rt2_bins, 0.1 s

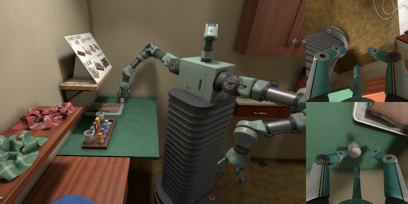R 250 -706 883, 16 -19 -97, 63 -73 24, 50, tips 0 -33 147, 28 17 146, -29 16 146. L 245 415 905, 0 0 -100, 50 87 0, 60, tips 0 38 146, 33 -19 146, -33 -19 146. Base. Camera 857 648 1511, -52 -74 -43, -82 57 4

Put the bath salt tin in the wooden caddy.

0 128 128 126 128 128 129 165 128 128 128 128 128 128 128 128 128 128 128 128 128 128 128 148 128 128 128 128 128 128 128 128 128 128 128 128
